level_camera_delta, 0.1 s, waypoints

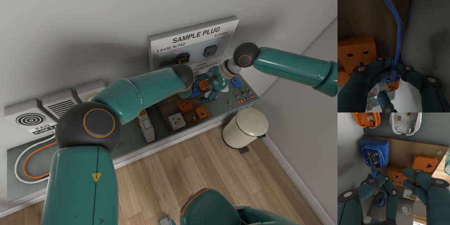R 149 549 392, -43 90 2, 48 25 -84, 30, tips 0 -24 146, 12 23 147, -12 23 146. L 90 572 421, 15 89 44, -38 -36 85, 0, tips 0 10 144, 12 -4 146, -12 -11 146. Base. Camera 633, 4 88 48, 100 -5 0

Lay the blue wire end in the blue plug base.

R500500500498500501500t500500500i500500500m500500501 L500500499500500500499t500476486i500519489m500518491 B500500500
